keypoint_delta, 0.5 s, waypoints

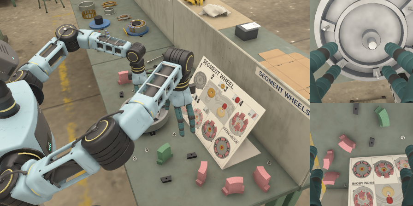R 38 618 635, 0 100 0, -33 0 94, 112, tips 19 -66 131, 19 66 131, -19 66 131, -19 -66 131. L -117 776 969, 0 100 0, 12 0 -99, 60, tips 19 38 131, 19 -38 131, -19 -38 131, -19 38 131. Base. Camera 919, -5 65 76, 100 7 0

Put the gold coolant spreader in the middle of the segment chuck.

R500500499501501501500500501 L500500499500500506501499497t500500500i500500499m500500499r500500499 B529554478
